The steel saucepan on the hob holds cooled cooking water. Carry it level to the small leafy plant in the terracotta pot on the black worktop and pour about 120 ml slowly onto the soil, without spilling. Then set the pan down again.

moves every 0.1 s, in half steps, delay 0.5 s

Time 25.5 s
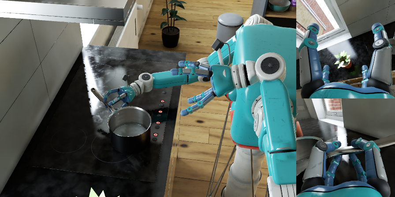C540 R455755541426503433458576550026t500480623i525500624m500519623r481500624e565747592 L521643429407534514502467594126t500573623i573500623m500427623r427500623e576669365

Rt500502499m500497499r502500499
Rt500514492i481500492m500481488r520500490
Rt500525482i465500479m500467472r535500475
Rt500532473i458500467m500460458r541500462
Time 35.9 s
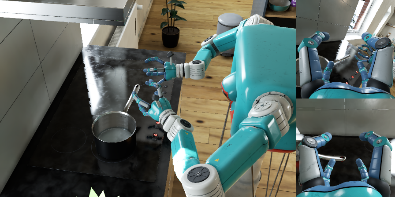C540 R497727574401510505511571570079t500454623i546500622m500546623r454500623e580733633 L499712508442496581536409522089t500551623i551500623m500449623r449500623e527692391

R506480558502500501500 L507542548488466504500
R504484540 L505540543488468504500
R502490522500500500500 L503534537488470504500
L501530530489476502500
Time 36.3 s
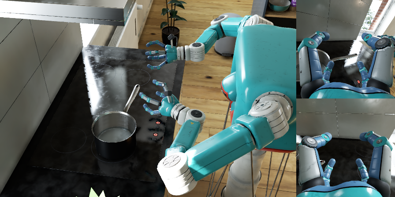C540 R499721593401510503510571570079t500454623i546500622m500546623r454500623e593717649 L502723520423500563532414539089t500551623i551500623m500449623r449500623e517709416

L500522522493482502500
L501514515496486500500
L501506509
L501500503
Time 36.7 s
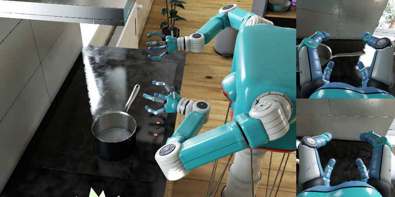C540 R500719601401511503510570570079t500454623i546500622m500546623r454500623e600708654 L503732529410502544524419553089t500551623i551500623m500449623r449500623e518722438

hold
hold
hold
hold
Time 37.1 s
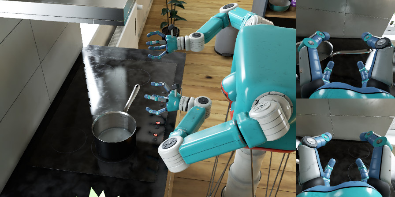C540 R500719601401510503510570570079t500454623i546500622m500546623r454500623e600708654 L502735531407503537520421558089t500551623i551500623m500449623r449500623e520726446

L503494499499500502500
hold
hold
L502498501
hold
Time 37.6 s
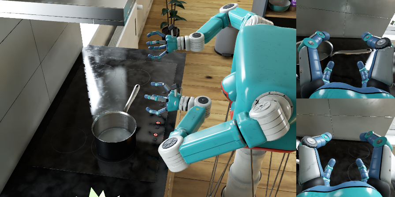C540 R500719601401510503510570570079t500454623i546500622m500546623r454500623e600708654 L502735531407503537520421558089t500551623i551500623m500449623r449500623e520726446

Lt500496500i497500500m500503500r503500500
L497504501498500499500t500487500i489500500m500511500r511500500
L492514505i488500500m500512500r512500500
L484526509497500501500t500491500i488500500m500512500r512500500
L479534511495500502500t500498499i496500499m500504499r504500499
L473542515492502503500t500486497i480500495m500520495r520500495
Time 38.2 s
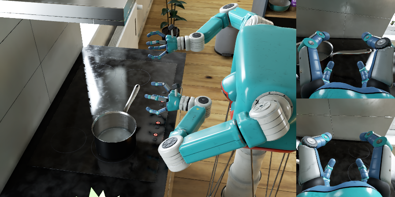C540 R500719601401510503510570570079t500454623i546500622m500546623r454500623e600708654 L502735531407503537520421558088t500551623i551500623m500449623r449500623e520726446

L469548518490502505500t500496500i496500500m500504500r504500500
L466550517485500505500t500488498i482500496m500518496r518500496
L466546517483500504500t500503501i505500502m500495502r495500502
L463536518483502504500
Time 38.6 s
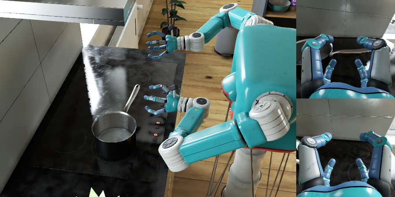C540 R500719601401510503510570570079t500454623i546500622m500546623r454500623e600708654 L499740533407503537521423560064t500539623i539500623m500461623r461500623e521727447

L461526517485502505500
L464516516490502505500
L466508515
L470500512
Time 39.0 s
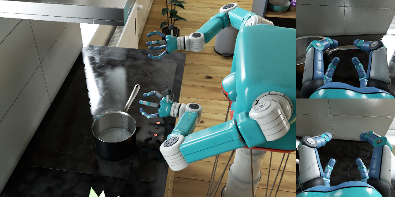C540 R500719601401510503510570570079t500454623i546500622m500546623r454500623e600708654 L493750537407503537524429566042t500529622i527500621m500473621r473500621e522728450

L477498510
L485498507
L490498503
L496496500
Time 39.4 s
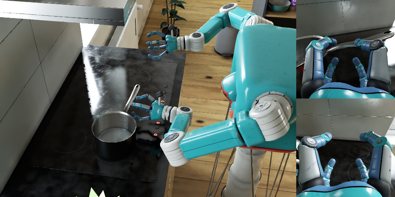C540 R500719601401510503510570570079t500454623i546500622m500546623r454500623e600708654 L483756541407503538527436572054t500534623i534500623m500466623r466500623e522727454

hold
hold
hold
L503496497i499500500m500501500r501500500
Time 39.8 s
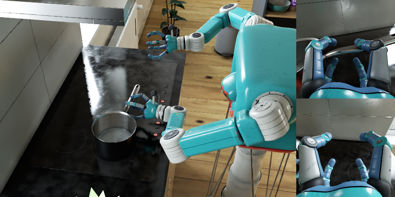C540 R500719601401510503510570570079t500454623i546500622m500546623r454500623e600708654 L480756543407503538527436572055t500534623i534500623m500466623r466500623e522726455

Lt500492498i487500497m500513497r513500497
L503496497t500498500i497500500m500503500r503500500
L503496499t500492498i488500497m500512497r512500497
Lt500483494i477500490m500523490r523500490
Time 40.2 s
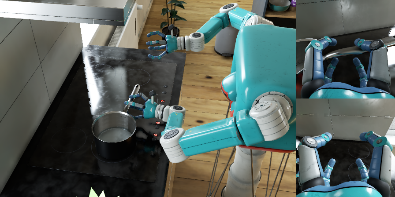C540 R500719601401510503510570570079t500454623i546500622m500546623r454500623e600708654 L479756543407503538527436572055t500534623i534500623m500466623r466500623e522726455

Lt500501501i503500501m500497501r497500501
Li503500503m500497503r497500503
Li505500505m500491504r495500505
Li500500502r500500502
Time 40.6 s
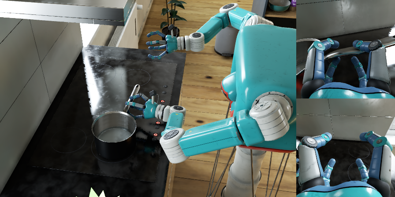C540 R500719601401510503510570570079t500454623i546500622m500546623r454500623e600708654 L480755542407503538527436572044t500530622i528500622m500472622r472500622e521726455

Li497500501r503500501
Li496500500r504500500
Li495500500r505500500
Li495500500r505500500
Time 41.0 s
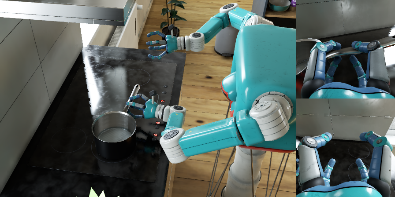C540 R500719601401510503510570570079t500454623i546500622m500546623r454500623e600708654 L480755542407503538527436572040t500529623i524500622m500475622r476500622e521726455

Li495500500r505500500
Li495500500r505500500
Li495500500r505500500
Li495500500r505500500
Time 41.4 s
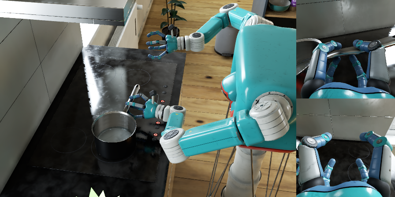C540 R500719601401510503510570570079t500454623i546500622m500546623r454500623e600708654 L480755542407503538527436572044t500530623i519500623m500473623r481500623e521726455

Li499500500r505500500
Lt500494498i490500495m500509497r510500495
Lt500480492i473500481m500527487r526500481
Lt500470484i461500464m500539473r537500464
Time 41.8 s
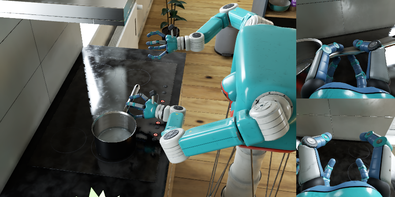C540 R500719601401510503510570570079t500454623i546500622m500546623r454500623e600708654 L480755542407503538527436572044t500530623i514500624m500473623r486500623e521726455

Lt500474484i460500460m500534474r539500460
Lt500478486i460500460m500532475
Lt500479487
hold
Li461500461
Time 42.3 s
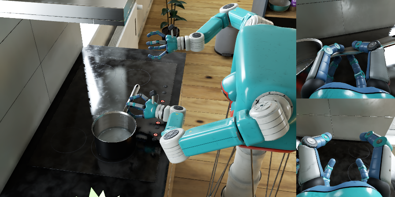C540 R500719601401510503510570570079t500454623i546500622m500546623r454500623e600708654 L479755542407503538527436572025t500521620i513500623m500483619r489500622e521726455

hold
L503496499
L503492499496500500500
L503486499493500502500
L500474500489500502500
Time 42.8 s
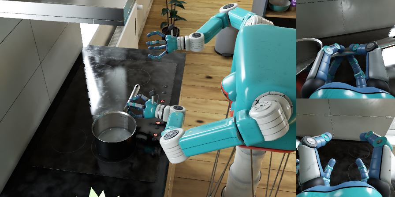C540 R500719601401510503510570570079t500454623i546500622m500546623r454500623e600708654 L479755542407504538526435571023t500519619i512500622m500483619r490500622e521726455

L499464502486500503500
L502458501488500504500t500478486i461500462m500533474r537500463
L504460500
L503466499490500505500
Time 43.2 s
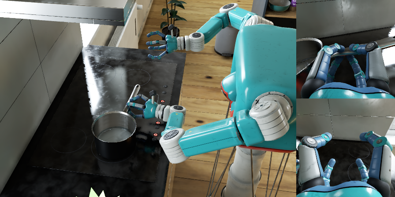C540 R499719601401510503510570570079t500454623i546500622m500546623r454500623e600708654 L480755542407505538526436572023t500519619i512500622m500483619r490500622e521725454

L502476501
L504486501
hold
L503492499491500507500
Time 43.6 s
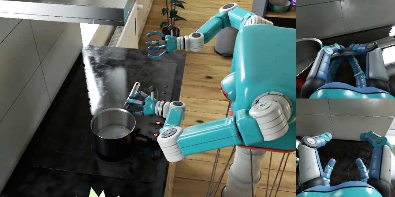C540 R499719601401510503510570570079t500454623i546500622m500546623r454500623e600708654 L480749542408507537525438574023t500520619i512500622m500483620r490500622e519722453

hold
L502494501489500506500
L504494501
hold
